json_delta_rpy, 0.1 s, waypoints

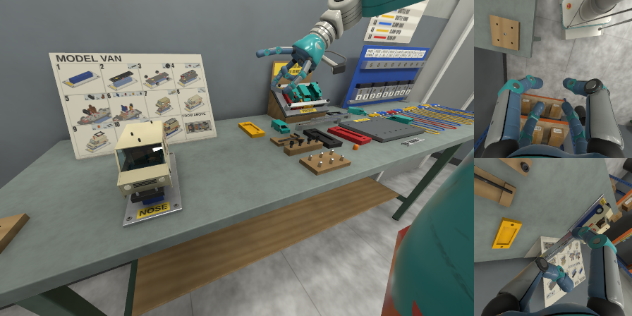R 426 -457 189, 32 55 -77, 38 67 64, 60, tips 0 24 85, 45 0 125, 0 97 107, -41 0 127. L 354 279 240, 0 0 -100, -78 -62 0, 44, tips 0 29 123, 29 0 123, 0 -28 123, -29 0 123. Base. Head -41 32. Camera 145 -59 250, 64 -55 -53, -65 -76 0

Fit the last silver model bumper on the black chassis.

{"right": {"position": {"x": 4.8, "y": 14.2, "z": 16.9}, "rotation": {"roll": -0.3, "pitch": 1.1, "yaw": -2.4}, "thumb": {"thumb_x": 0.0, "thumb_y": 0.1, "thumb_z": -0.1}, "index": {"index_x": -17.1, "index_y": 0.0, "index_z": -2.4}, "middle": {"middle_x": 0.0, "middle_y": 0.9, "middle_z": -0.9}, "ring": {"ring_x": 15.2, "ring_y": 0.0, "ring_z": -1.6}}, "left": {"position": {"x": 0.2, "y": 0.3, "z": -0.2}, "rotation": {"roll": -0.2, "pitch": 0.2, "yaw": -0.1}, "thumb": {"thumb_x": 0.0, "thumb_y": 0.1, "thumb_z": 0.0}, "index": {"index_x": 0.3, "index_y": 0.0, "index_z": 0.5}, "middle": {"middle_x": 0.0, "middle_y": -1.0, "middle_z": 0.5}, "ring": {"ring_x": -0.5, "ring_y": 0.0, "ring_z": 0.3}}, "base": {"forward": -0.4, "left": 0.0, "turn_left": 0.0}}
